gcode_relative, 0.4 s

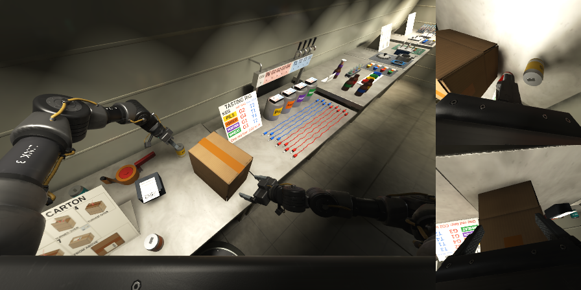R 417 -148 141, 51 56 -65, -73 68 0, 110. L 639 233 163, -1 -45 -89, 70 63 -33, 0. Base. Head 0 50. Camera 127 0 786, 64 0 -77, 0 -100 0

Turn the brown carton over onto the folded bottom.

T1 G91 G1 X0.0 Y0.0 Z0.0 A0.0 B0.0 C0.0 S110.0
T2 G91 G1 X17.4 Y-68.8 Z0.7 A-7.4 B-20.4 C-34.7 S0.0
